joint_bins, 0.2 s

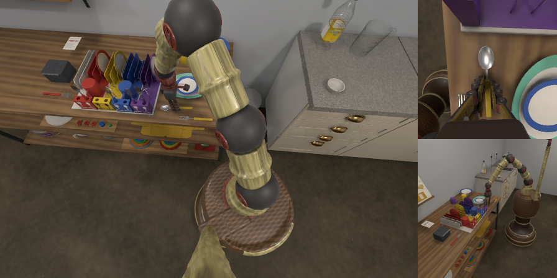R joints -9 35 8 103 0 34 -55, 610 90 20, 0 0 -100, 90 -45 0, 13. Torso joints 126. Base. Camera 32 167 833, 36 -18 -92, -44 -90 0

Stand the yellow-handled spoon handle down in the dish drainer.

128 120 126 131 127 129 134 0 128 128 128 128
